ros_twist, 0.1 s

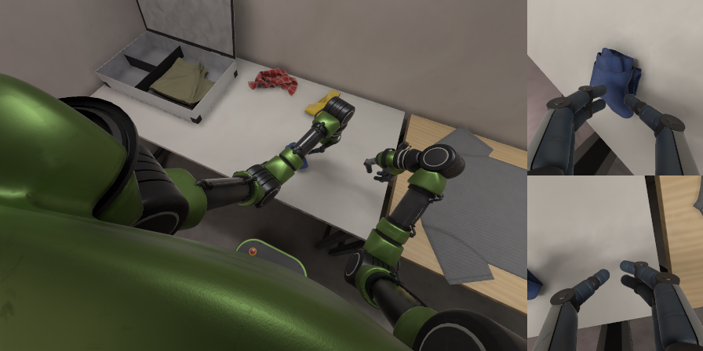R 557 -198 128, 18 0 -98, -17 -98 -3, 14, tips 0 -16 146, 12 15 146, -12 15 146. L 576 65 74, -22 48 -85, 35 -77 -53, 24, tips 0 21 145, 12 -20 147, -12 -20 146. Base. Head 26 64. Camera 90 26 782, 39 19 -90, 44 -90 0

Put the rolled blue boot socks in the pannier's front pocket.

right_twist: {linear: {x: 0.000, y: 0.000, z: 0.000}, angular: {x: 0.00, y: 0.00, z: 0.00}}
right_gripper: {position: 0.014}
right_thumb: {thumb_x: 0.000, thumb_y: 0.000, thumb_z: 0.000}
right_index: {index_x: 0.000, index_y: 0.000, index_z: 0.000}
right_middle: {middle_x: 0.000, middle_y: 0.000, middle_z: 0.000}
left_twist: {linear: {x: -0.002, y: 0.015, z: 0.032}, angular: {x: -0.54, y: -0.21, z: -0.06}}
left_gripper: {position: 0.024}
left_thumb: {thumb_x: 0.000, thumb_y: 0.000, thumb_z: 0.000}
left_index: {index_x: 0.000, index_y: 0.000, index_z: 0.000}
left_middle: {middle_x: 0.000, middle_y: 0.000, middle_z: 0.000}
cmd_vel: {linear: {x: 0.000, y: 0.000}, angular: {z: 0.00}}
head: {pan: 0.00, tilt: 0.00}
